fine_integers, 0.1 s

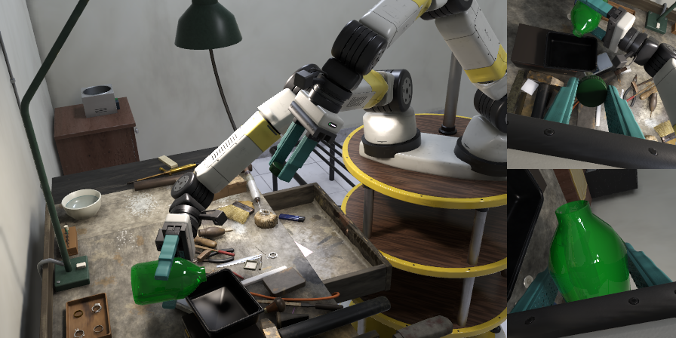R 908 -354 167, 92 34 -21, 18 10 98, 77. L 699 -204 347, 33 -44 -83, -69 -72 11, 37. Camera 1494 165 818, -78 -42 -47, -45 89 -5
90811,-35380,16688,11171,16519,13099,7742,69922,-20406,34691,25619,-9763,7055,3663

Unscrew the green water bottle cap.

90837,-35324,16686,10738,16650,12841,7153,69941,-20411,34683,25625,-9764,7047,2695
